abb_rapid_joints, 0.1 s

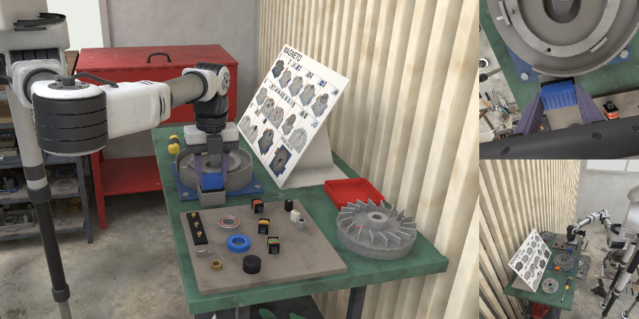R joints 67 94 -93 135 -90 85 -37, 585 3 52, 1 0 -100, 97 25 1, 45. Torso joints 666. Base. Camera 636 -888 519, 1 90 -43, 100 0 2
MoveAbsJ [66.5,93.7,-93.2,134.5,-89.9,85.0,-36.6], vmax, fine, tool0;
g_MoveTo 44.9;
Set_torso [665.8];
Set_base [0.0,0.0,0.0];

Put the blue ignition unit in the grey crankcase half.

MoveAbsJ [66.5,93.5,-93.8,134.5,-90.5,84.7,-36.5], vmax, fine, tool0;
g_MoveTo 34.9;
Set_base [0.0,0.1,0.0];
